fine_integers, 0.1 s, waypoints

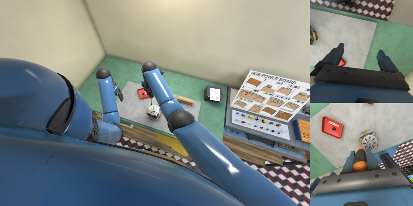R 495 248 223, 0 -1 -100, -17 -99 1, 30. L 400 479 165, 0 0 -100, -10 99 0, 94. Base. Head 25 60. Camera 89 28 912, 45 21 -87, 43 -90 0
49507,24780,22283,31231,-2610,-21,3020,39998,47949,16547,1630,-31370,41,9400,0,0,0,4405,10529

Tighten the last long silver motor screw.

49343,24667,21846,28310,-13460,-49,2529,40048,47983,16522,1596,-31359,-15,9400,20,-40,6,4384,10529
